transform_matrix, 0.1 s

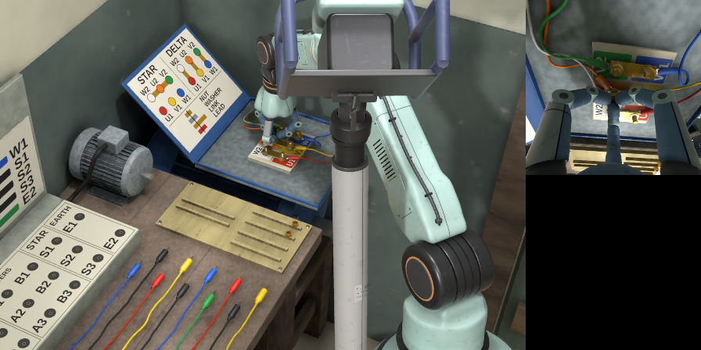R 589 60 29, 1 0 -100, -95 -30 -1, 7, tips 0 -12 132, 10 6 132, -10 6 132. Base. Camera -847 685 1344, 68 -28 -67, -37 -93 2
matrix: 0.303 -0.953 0.010 0.589 -0.953 -0.303 0.003 0.060 0.000 -0.010 -1.000 0.029; gripper: 0.007; thumb: 0.000 -0.012 0.132; index: 0.010 0.006 0.132; middle: -0.010 0.006 0.132
base: 0.000 0.000 0.000

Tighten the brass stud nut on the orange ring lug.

matrix: 0.390 -0.921 0.010 0.589 -0.921 -0.390 0.004 0.060 0.000 -0.011 -1.000 0.028; gripper: 0.011; thumb: 0.000 -0.014 0.132; index: 0.012 0.007 0.132; middle: -0.012 0.007 0.132
